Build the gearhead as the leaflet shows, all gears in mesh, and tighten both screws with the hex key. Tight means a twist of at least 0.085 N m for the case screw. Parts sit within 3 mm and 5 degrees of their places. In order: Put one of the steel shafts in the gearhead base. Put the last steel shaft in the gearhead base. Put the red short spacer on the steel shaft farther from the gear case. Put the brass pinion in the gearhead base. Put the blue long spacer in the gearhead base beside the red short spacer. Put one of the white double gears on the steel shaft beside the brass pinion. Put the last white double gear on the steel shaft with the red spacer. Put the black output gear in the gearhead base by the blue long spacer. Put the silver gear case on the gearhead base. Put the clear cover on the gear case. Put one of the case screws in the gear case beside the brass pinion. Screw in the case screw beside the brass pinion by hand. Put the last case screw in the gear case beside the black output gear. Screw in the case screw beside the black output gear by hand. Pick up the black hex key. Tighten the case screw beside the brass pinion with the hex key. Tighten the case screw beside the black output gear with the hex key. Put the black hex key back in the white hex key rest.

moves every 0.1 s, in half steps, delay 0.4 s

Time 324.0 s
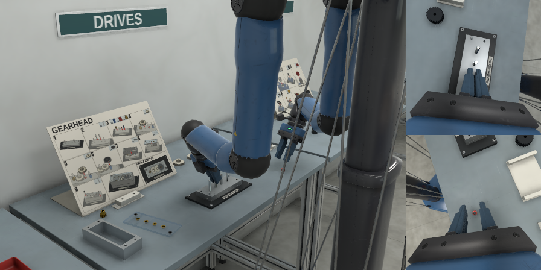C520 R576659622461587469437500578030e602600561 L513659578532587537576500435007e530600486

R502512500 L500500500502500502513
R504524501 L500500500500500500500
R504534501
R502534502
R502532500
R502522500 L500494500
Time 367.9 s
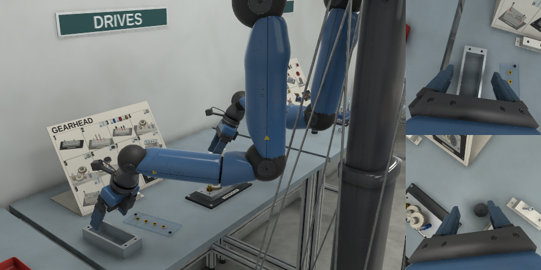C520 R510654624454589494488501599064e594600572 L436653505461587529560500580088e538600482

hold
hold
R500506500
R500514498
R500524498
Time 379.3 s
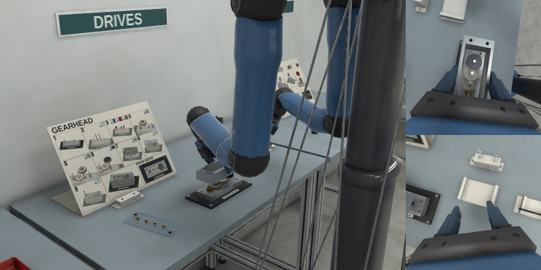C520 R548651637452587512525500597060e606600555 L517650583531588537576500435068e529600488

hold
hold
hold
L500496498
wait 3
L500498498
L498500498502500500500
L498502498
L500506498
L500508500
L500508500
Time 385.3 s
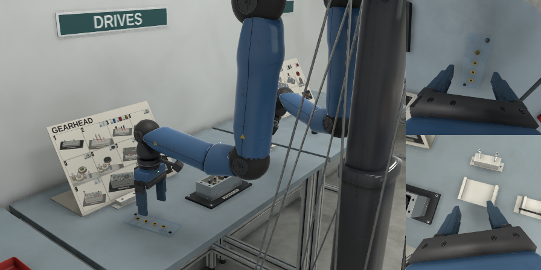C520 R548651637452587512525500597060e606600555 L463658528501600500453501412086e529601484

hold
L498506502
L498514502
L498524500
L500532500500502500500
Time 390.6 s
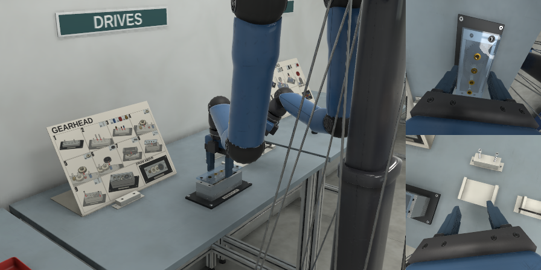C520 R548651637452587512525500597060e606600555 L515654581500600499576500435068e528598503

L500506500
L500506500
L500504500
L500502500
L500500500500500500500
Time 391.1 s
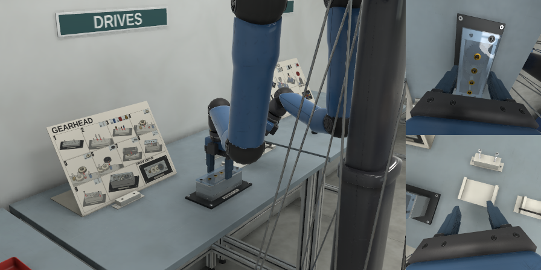C520 R548651637452587512525500597060e606600555 L515655581500600500575500434068e528598502

hold
hold
L500500500500500500514
L500500500500500500513
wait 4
R498500500504496497466 L500496500
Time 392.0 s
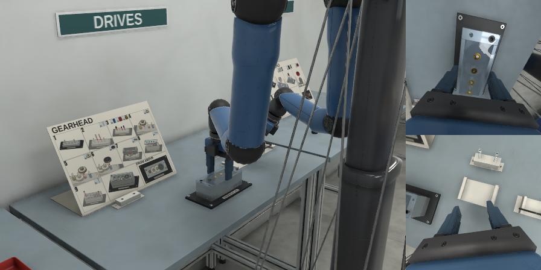C520 R548651637452587512525500597060e606600555 L515656581500600500575500434068e528598502

R492500503507488495500 L502488500
R485498507515472491500 L496476499502498500500
R476498512522454484500 L485464497502496500500
R469498518529438479500 L469454495506490501500
R461496521532424476500 L448448493511482502500
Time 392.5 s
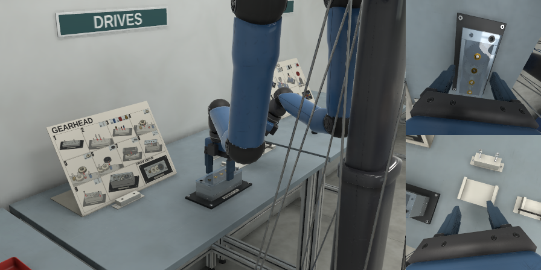C520 R548651637453587513523498597060e606600555 L515656581500600500575500434081e528598502

R459496523532414474500 L429446490512478500500
R459496523530408474500 L417446488516474499500
R461496521528406475500 L410446488518472499500
R461496521526406477500 L410448488518470499500
R461496521522404478500 L410452488518470499500
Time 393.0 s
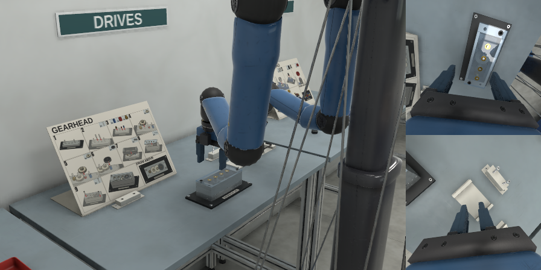C520 R541650641461591511474477594026e602601564 L508646580499600505581504441081e527599500

R461496521518404478500 L408458486518470497500
R461496523517406479500 L404470487519470495500
R459496523513406479500 L400482487519470495500
R459494522511406480500 L398490486521468494500
R461494521509406482500 L398496486523468492500
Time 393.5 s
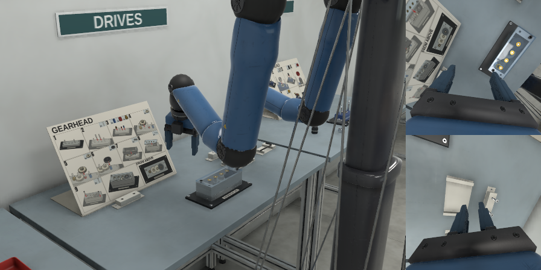C520 R528649648477597506405476519026e591599579 L481630577497597523594510469081e523599498

R463498521505410483500 L402496487521472492500
R465502520501418486500 L412496487519476493500
R472506515500434488500 L431498490515482493500
R481514509501454492500 L454498492509488496500
R491518506499472496500 L475498496506494499500
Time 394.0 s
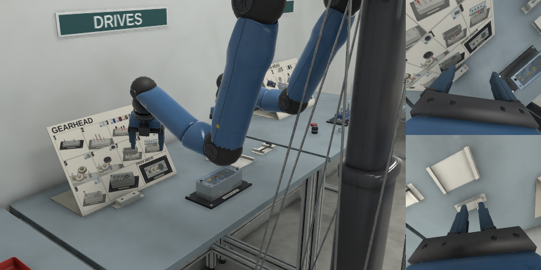C520 R517649654492600502425496434026e577592592 L453626573495591541600506500081e514597498

R498514502 L494498499502498500500
R502508500
hold
R500500500
hold
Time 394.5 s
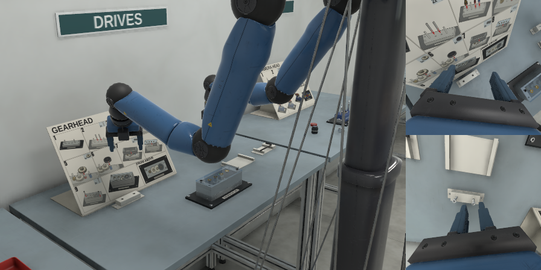C520 R512652657500600500464500407026e567585600 L439626571494586550599500513081e507596499

hold
hold
hold
R502506500
R500514500
R500522498
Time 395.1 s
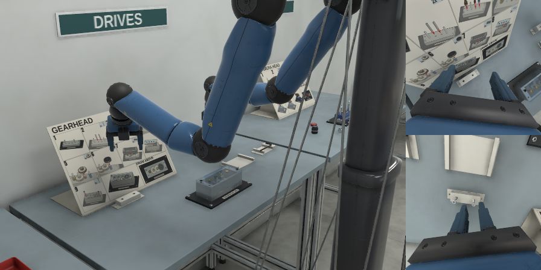C520 R512653657500600500463500407026e567585600 L439626571494587550599500513081e507596499

R500524498
R500520500
R500512500
hold
hold
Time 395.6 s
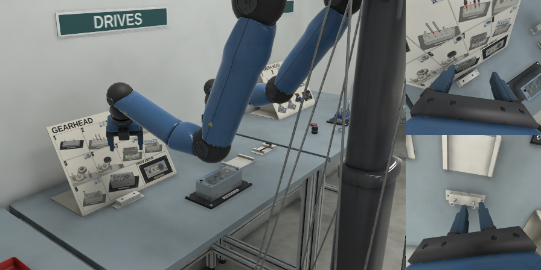C520 R512657657500600500463500407026e567585601 L439626571494587550599500513081e507596499

R502500500500500500474
hold
hold
hold
hold
hold
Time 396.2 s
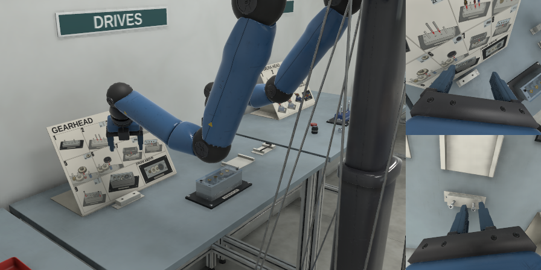C520 R512659657500600500463500407026e566585601 L439626571494587550599500513081e507596499

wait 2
R500494500
R500488500
R500478498
R500470500
R500464500
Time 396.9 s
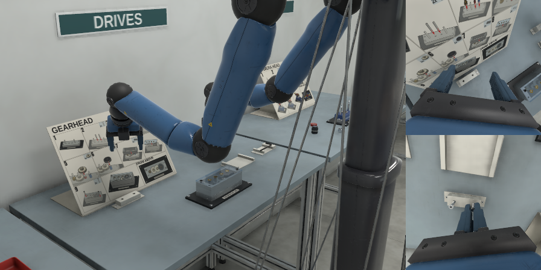C520 R512659657500600500463500407009e566585601 L439626571494587550599500513081e507596499

R500460500
R500458498500498500500
R501460496500496500500
R499466482500482500500
R495472462500464500500
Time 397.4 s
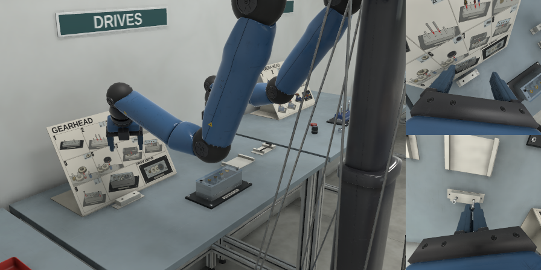C520 R512651657500600500463500407009e567585600 L439626571494587550599500513081e507596499

R491480437500442500500 L500500498
R488488413500422500500
R486492401500410500500
R486494397500404498500
R485496395500402498500
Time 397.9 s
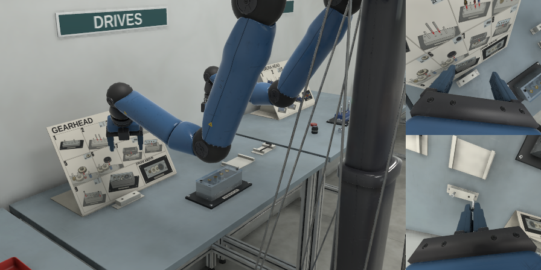C520 R511642653500600500478500403009e569588597 L439626571494587550599500513081e507596499

R487496395500402500500
R488496397498404500500
R486496397498402500500
R485494395500402500500
R487494395500402500500
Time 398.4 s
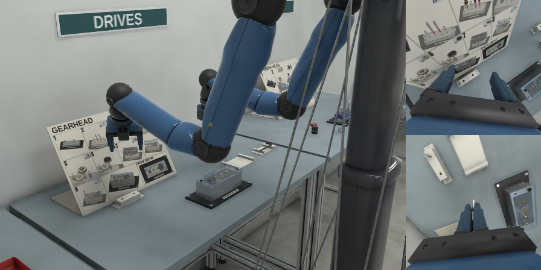C520 R507640626500600501559501419009e573594583 L439626571494587550599500513081e507596499

R485496395500402500500
R486498397500404498500
R487498403498410498500
R487502415498420500500
R491512437498440500500
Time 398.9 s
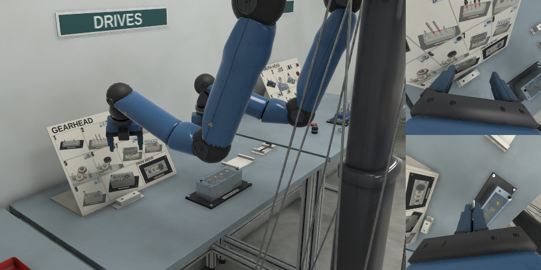C520 R503639597500600501600500501009e578597572 L439626571494587550599500513081e507596499

R495518460498462500500
R496516480500482500500
R499514494
hold
hold
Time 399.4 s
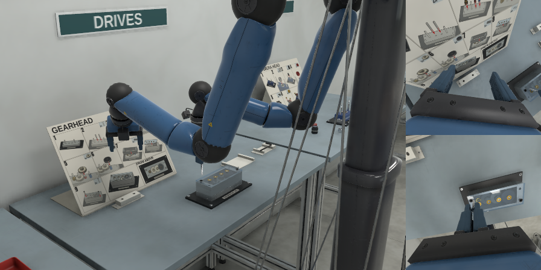C520 R500640571500600500567500574009e578597566 L439626571494587550599500513081e507596499

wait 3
R500500500
R500502502498500502500
R502506502
R502508500
R502510498
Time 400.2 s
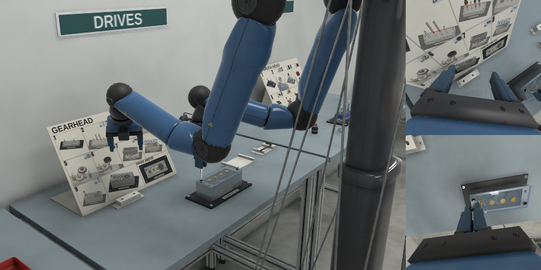C520 R499643570500600501564499577009e578597565 L439626571494587550599500513081e507596499

R500510500
R500510500
R500510500
R500510500
R500510500
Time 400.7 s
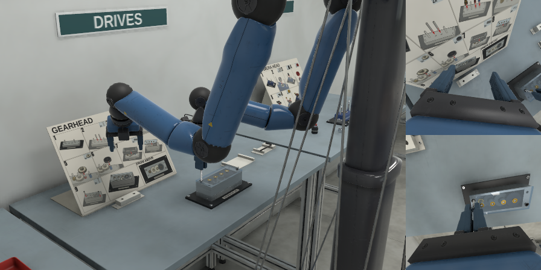C520 R500644570499600500564501577009e579598565 L439626571494587550599500513081e507596499

R500510500
R502512500
R502510500
R500510500
R500510500
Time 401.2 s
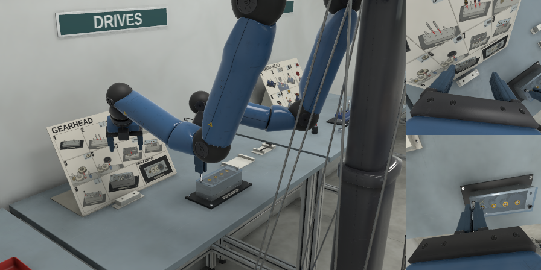C520 R499647570499600500564501577009e579598565 L439626571494587550599500513081e507596499

R500510500
R500510500
R500510500
R500510500
R500510500
